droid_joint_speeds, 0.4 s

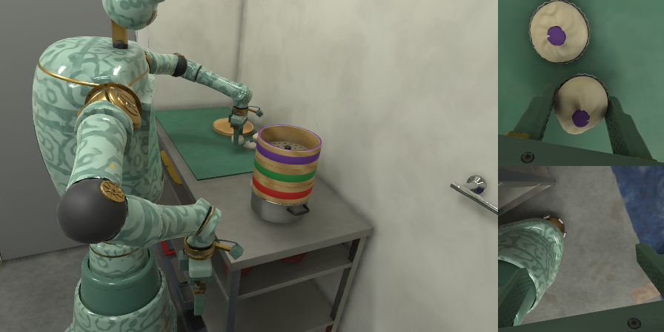R joints 46 91 -83 134 79 -72 71, 239 -380 892, -1 0 -100, 1 -100 0, 110. L joints 71 65 -84 86 106 -87 22, 464 436 917, 1 0 -100, -43 -90 0, 51. Torso joints 391. Base. Camera 180 -1006 1579, 21 86 -47, 98 -18 10

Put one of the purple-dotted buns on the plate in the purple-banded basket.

[0.00, 0.00, 0.00, 0.00, 0.00, 0.00, 0.00, 0.00, 0.40, -0.04, 0.04, 0.43, 0.35, -0.60, 0.70, 0.55, 0.000, 0.000, 0.000, 0.000]
